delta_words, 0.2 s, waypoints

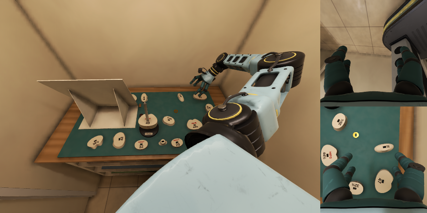R 241 484 560, -52 85 -5, -8 0 100, 92, tips 19 -54 131, 19 54 131, -19 54 131, -19 -54 131. L -110 974 -375, 38 90 -20, 8 19 98, 112, tips 19 66 131, 19 -66 131, -19 -66 131, -19 66 131. Base. Head -46 50. Camera 1479, 0 77 64, 100 0 0

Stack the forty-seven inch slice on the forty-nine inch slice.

R right 50 down 30 away 40 cw 9 tipright 7 open 1t500500500i500499500m500500500r500500500 L right 0 tipaway 0 B500500500 E501500
